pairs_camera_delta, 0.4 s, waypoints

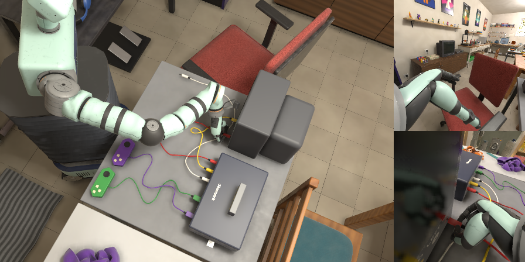R 113 17 1381, 48 36 80, -43 89 -14, 0, tips 14 29 90, 15 48 92, 5 37 53. L -120 -594 1406, 41 83 38, -82 52 -23, 81, tips 13 10 103, 18 -89 104, 3 -89 105. Base. Camera 1305, 5 -39 -92

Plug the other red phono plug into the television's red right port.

R: position x=+8 y=+3 z=+0 rotation rx=+0.0 ry=+0.0 rz=-0.1 grip=-1 thumb thumb_x=+4 thumb_y=+18 thumb_z=-10 index index_x=+4 index_y=-17 index_z=-12 middle middle_x=+0 middle_y=+0 middle_z=+1 | L: position x=+1 y=+0 z=+0 rotation rx=+0.1 ry=-0.1 rz=+0.0 | base forward=+0 left=+0 turn_left=+0.0
